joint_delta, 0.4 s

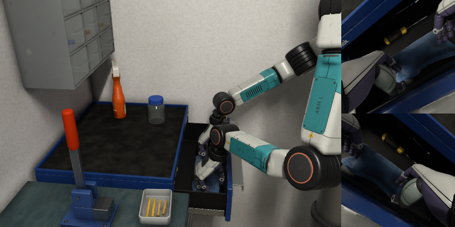R joints 45 -1 -86 47 54 -47 18, 432 104 40, -37 -14 -92, 71 60 -37, 30, tips 15 26 122, 21 71 123, 4 71 123, -12 71 120, -28 73 108. L joints -11 20 -13 98 7 -68 61, 331 225 40, -21 -33 -92, -71 -59 38, 33, tips 15 -24 122, 21 -71 123, 4 -71 122, -13 -72 119, -27 -73 108. Torso joints 596. Camera -232 933 765, 66 -60 -45, -68 -73 -2

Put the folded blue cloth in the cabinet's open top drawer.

R505510501526495487514502t500498500i500500500m500500500r500500500l500500500 L499503503517503485500499t500501500i500501499m500499501r500500500l500500500
